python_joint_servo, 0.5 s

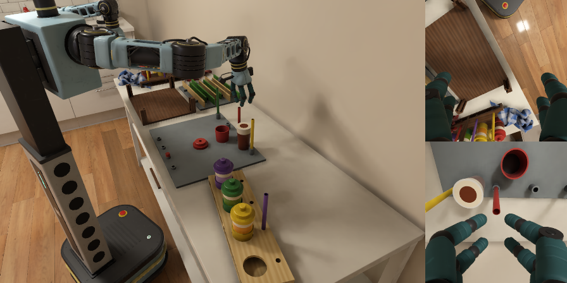R joints 81 67 -89 85 82 -76 -48, 528 -418 200, 13 -5 -99, 38 92 1, 22, tips 19 -19 131, 19 19 131, -19 19 131, -19 -19 131. L joints 83 65 -75 126 -90 99 -172, 395 233 297, 4 3 -100, -62 78 0, 112, tips 19 66 131, 19 -66 131, -19 -66 131, -19 66 131. Torso joints 752. Base. Camera -314 -1065 707, 59 59 -55, 68 -73 -5
right.servo_j([1.410, 1.166, -1.548, 1.490, 1.427, -1.331, -0.837])
right.gripper.move(0.022)
right.move_thumb(0.019, -0.019, 0.131)
right.move_index(0.019, 0.019, 0.131)
right.move_middle(-0.019, 0.019, 0.131)
right.move_ring(-0.019, -0.019, 0.131)
left.servo_j([1.449, 1.139, -1.312, 2.191, -1.575, 1.727, -3.000])
left.gripper.move(0.112)
left.move_thumb(0.019, 0.066, 0.131)
left.move_index(0.019, -0.066, 0.131)
left.move_middle(-0.019, -0.066, 0.131)
left.move_ring(-0.019, 0.066, 0.131)
torso.move(0.752)
base.move(0.000, 0.000, 0.000)

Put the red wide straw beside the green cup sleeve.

right.servo_j([1.342, 1.140, -1.567, 1.458, 1.397, -1.248, -0.829])
right.move_ring(-0.019, -0.020, 0.131)
